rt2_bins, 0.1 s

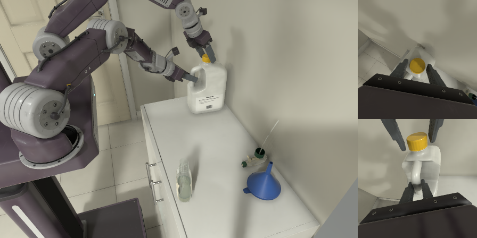R 574 239 973, 78 23 -58, 28 -96 0, 24. L 640 232 1068, 46 16 -87, 33 -94 1, 60. Camera 247 -672 1529, 21 74 -64, 96 -29 -3

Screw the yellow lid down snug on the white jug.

0 128 128 128 128 128 128 253 128 128 128 128 127 159 117
